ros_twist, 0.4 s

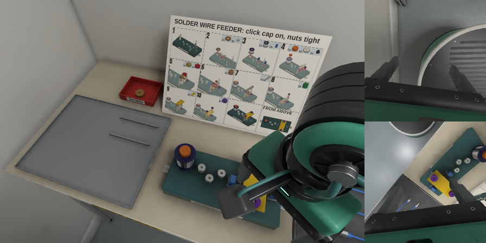R 379 -285 1093, 0 0 -100, 69 73 0, 100. L 185 246 433, 16 -1 -99, -20 -98 -2, 110. Camera 262 -185 1434, 58 16 -80, 22 -97 -3

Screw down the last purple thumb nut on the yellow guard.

finished: true
